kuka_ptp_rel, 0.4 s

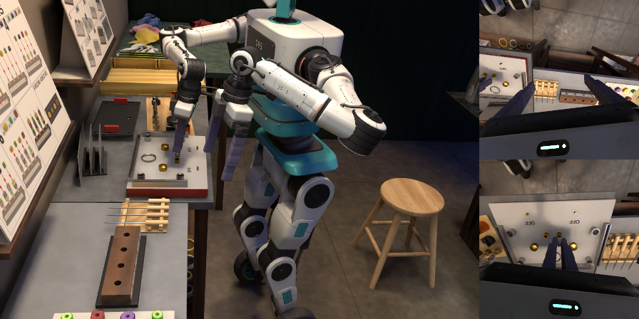R joints 84 2 -88 92 75 -96 116, 417 50 92, 16 -7 -99, 45 89 1, 11. L joints 71 77 -49 123 90 -102 44, 396 350 212, 21 0 -98, 0 100 0, 128. Torso joints 396. Base. Camera 746 1279 806, -35 -79 -51, -93 37 7

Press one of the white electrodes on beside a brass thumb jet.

R: PTP_REL {A1 -0.01, A2 0.24, A3 -2.29, A4 -0.12, A5 -0.10, A6 2.40, A7 -0.28}
R: GRIP(0.0)
L: PTP_REL {A1 0.32, A2 -0.18, A3 0.19, A4 -0.17, A5 0.23, A6 -0.45, A7 0.01}
SET_torso({t1 -2.5})
